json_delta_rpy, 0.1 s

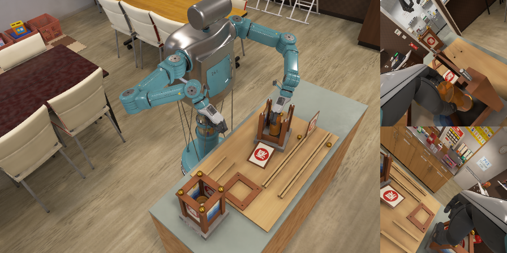R 401 -360 1156, 0 0 -100, 100 0 0, 18, tips 17 24 107, 17 70 108, 6 44 75. L 487 29 966, 3 1 -100, -13 99 0, 49, tips 15 -13 125, 21 -78 125, 4 -77 125. Base. Camera 971 -1005 2101, -52 45 -73, 73 68 -10

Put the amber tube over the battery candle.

{"right": {"grip": 0.19}, "left": {"grip": 0.36}}
